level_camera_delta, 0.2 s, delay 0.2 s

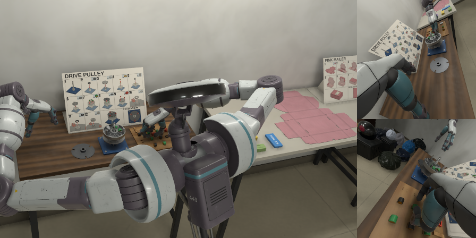R 37 1296 1601, -2 100 -1, -95 -2 -32, 8, tips 25 38 133, 26 79 135, 9 54 93. L -460 1174 1435, 0 100 0, -61 0 -79, 119, tips 22 14 152, 30 -129 154, 5 -130 155. Camera 1326, 8 59 81, 99 -13 0

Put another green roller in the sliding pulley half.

R500510498500501500501t500499500i500500500m500500501 L500500500500500500499t500500500i500500500m500500500
